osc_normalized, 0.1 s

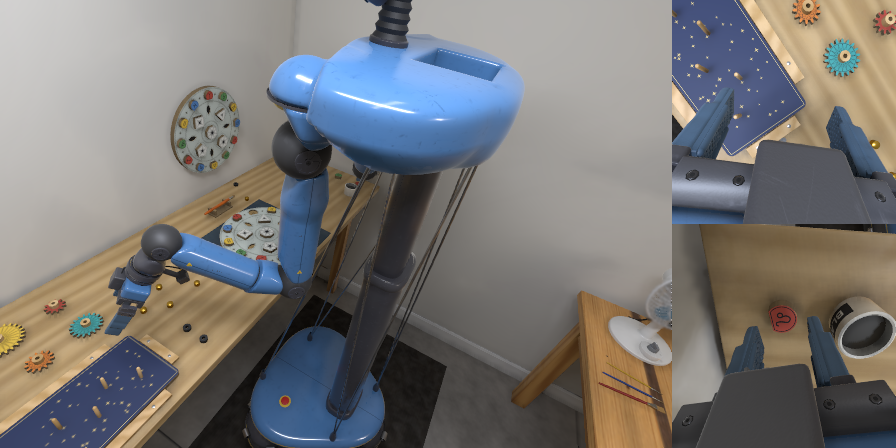R 255 -688 59, 0 1 -100, -23 97 1, 45. L 356 487 188, 36 38 -85, 72 -70 0, 94. Base. Camera -219 734 880, 29 -74 -61, -87 -46 15

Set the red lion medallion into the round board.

[0.002, 0.000, -0.035, 0.000, 0.000, 0.000, 0.03, 0.000, 0.000, 0.000, 0.000, 0.000, 0.000, -1.00, 0.000, 0.000, 0.000]
